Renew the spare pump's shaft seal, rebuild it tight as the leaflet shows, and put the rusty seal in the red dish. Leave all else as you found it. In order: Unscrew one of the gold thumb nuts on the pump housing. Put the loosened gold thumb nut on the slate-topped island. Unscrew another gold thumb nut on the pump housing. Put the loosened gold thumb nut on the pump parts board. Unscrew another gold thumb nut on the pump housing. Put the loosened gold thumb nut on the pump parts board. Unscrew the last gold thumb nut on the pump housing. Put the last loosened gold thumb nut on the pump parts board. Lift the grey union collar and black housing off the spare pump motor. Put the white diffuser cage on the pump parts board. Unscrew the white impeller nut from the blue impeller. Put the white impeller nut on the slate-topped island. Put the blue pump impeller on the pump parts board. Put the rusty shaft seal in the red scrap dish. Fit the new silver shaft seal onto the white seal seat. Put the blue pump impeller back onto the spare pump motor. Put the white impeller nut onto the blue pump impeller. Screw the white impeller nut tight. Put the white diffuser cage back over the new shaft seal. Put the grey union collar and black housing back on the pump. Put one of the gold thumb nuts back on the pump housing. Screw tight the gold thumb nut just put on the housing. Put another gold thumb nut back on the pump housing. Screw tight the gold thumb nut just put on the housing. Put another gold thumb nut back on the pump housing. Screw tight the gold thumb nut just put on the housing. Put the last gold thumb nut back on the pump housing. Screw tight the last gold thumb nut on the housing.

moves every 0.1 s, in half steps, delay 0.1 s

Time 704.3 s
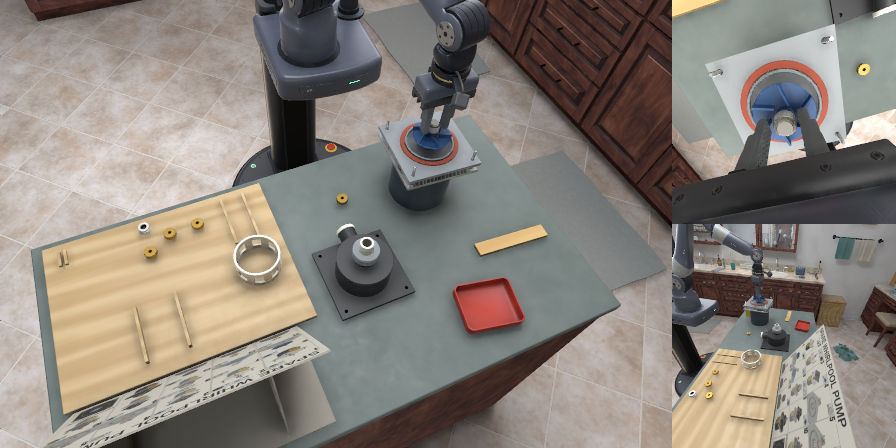C556 R555683433500600500401500486034e512583493

R498498500500620500500
R498500502500620500500
R498500502498618500500
R498498502498620500500
R498498502498622498500
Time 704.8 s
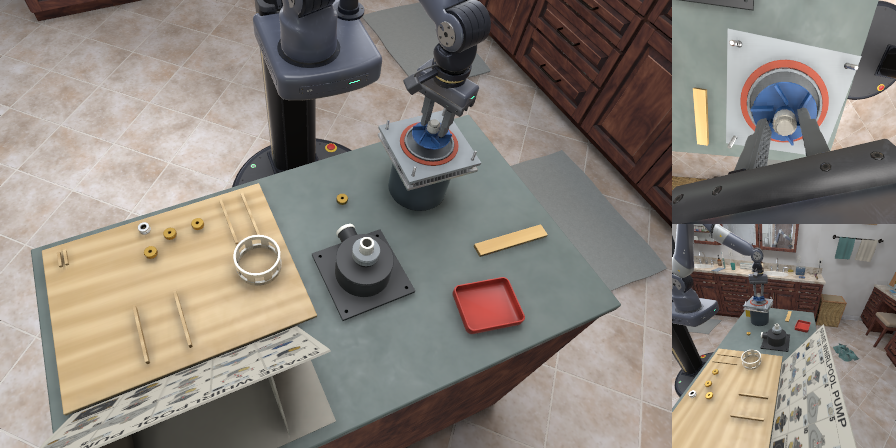C556 R555683433500600500435500576034e512583493

R498498500500622498500
R498498500500618500500
R498500502500620500500
R500500502500620500500
R498498502500594500466
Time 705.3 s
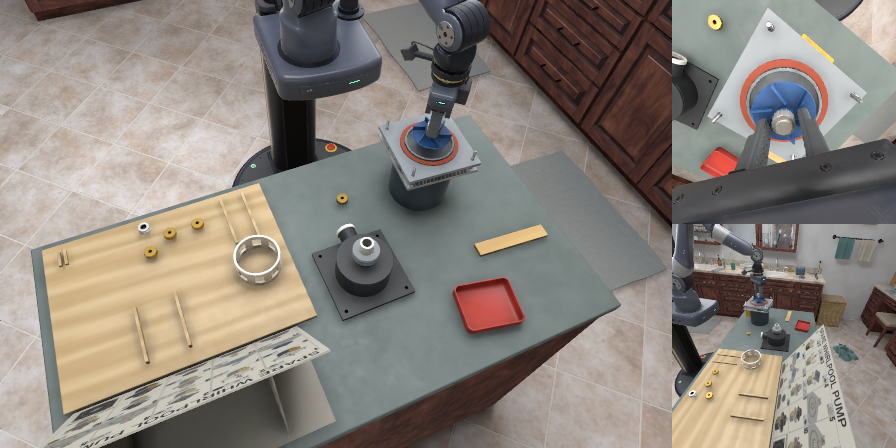C556 R555683433500600500551500586034e512583493

R498498502500544500500
hold
hold
hold
hold
R500498502500474500500
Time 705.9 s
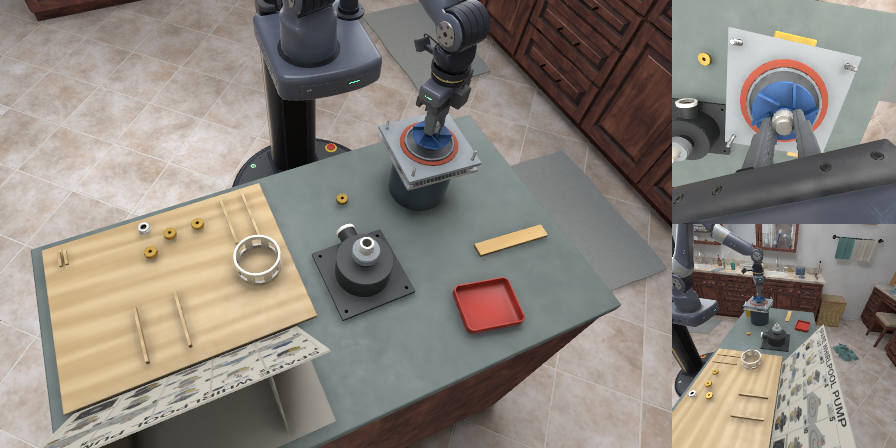C556 R555683433500600500567500574024e512583493

R500494502500426500500
R500492502500392500500
R500490502500380500500
R498488500500380500500
R498488500500378500500
